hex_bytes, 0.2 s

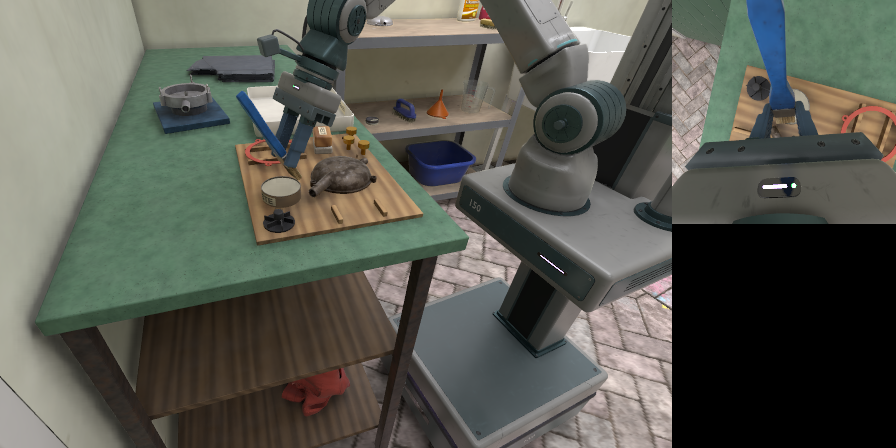R -76 278 557, -36 89 -27, -60 0 80, 32. Base. Camera 1195, 2 60 80, 100 -3 0

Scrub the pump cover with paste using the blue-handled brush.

814862857811945808FFB800800800
